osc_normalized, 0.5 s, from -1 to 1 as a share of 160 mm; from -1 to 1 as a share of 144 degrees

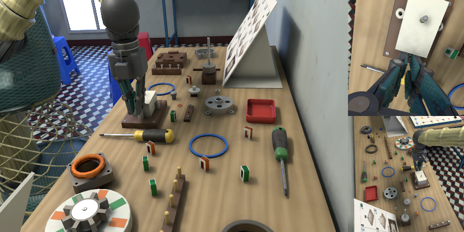R 541 -664 73, 1 0 -100, 94 -34 1, 8. Camera 562 -1341 423, 10 86 -51, 98 -16 -8

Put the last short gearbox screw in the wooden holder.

[0.132, 0.022, 0.221, 0.000, 0.000, 0.082, 0.89]
